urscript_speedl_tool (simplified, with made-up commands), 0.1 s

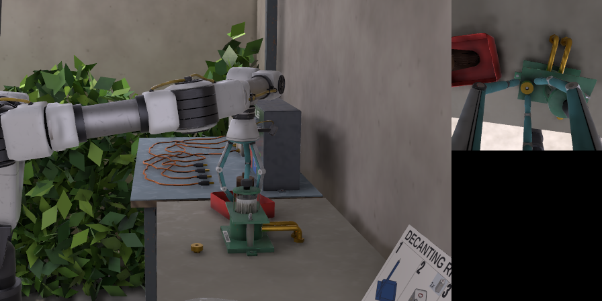R 45 434 1703, 0 100 0, -25 0 -97, 40, tips 0 -26 200, 24 13 200, -22 14 199. Camera 1377, 0 18 98, 100 0 0

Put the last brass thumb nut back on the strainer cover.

speedl(in_tool([0.001, 0.002, -0.055, 0.00, 0.00, 0.00]), a=5)
rq_move(195)
set_thumb([0.000, -0.021, -0.001])
set_index([0.011, 0.005, 0.000])
set_middle([0.000, 0.000, 0.000])
